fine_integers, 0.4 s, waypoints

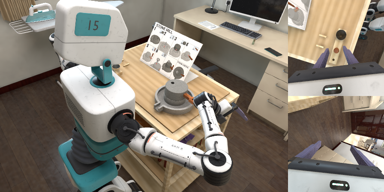R 518 -381 1005, 64 -32 -70, 63 -32 71, 128. L 403 545 987, 13 -23 -97, -88 -47 0, 60. Base. Camera -256 -682 1780, 48 59 -65, 80 -60 4
51816,-38130,100511,20637,12633,5360,12780,40286,54461,98679,25655,-15321,3422,6006,0,0,0

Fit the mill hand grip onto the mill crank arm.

51819,-38131,100509,20637,12633,5360,12780,40325,54590,93362,25653,-15319,3414,6006,28,-2,0
